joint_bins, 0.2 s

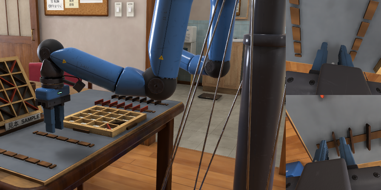R joints 18 -5 111 1 -106 -105, 383 -313 776, 0 1 -100, 100 -6 0, 27. L joints 17 0 109 0 -110 -17, 417 318 802, 0 0 -100, 1 -100 0, 26. Torso joints 652. Base. Camera -249 1004 1120, 46 -86 -23, -88 -47 1

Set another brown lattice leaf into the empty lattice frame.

137 131 123 128 130 109 73 128 128 128 128 128 128 71 128 128 128 128
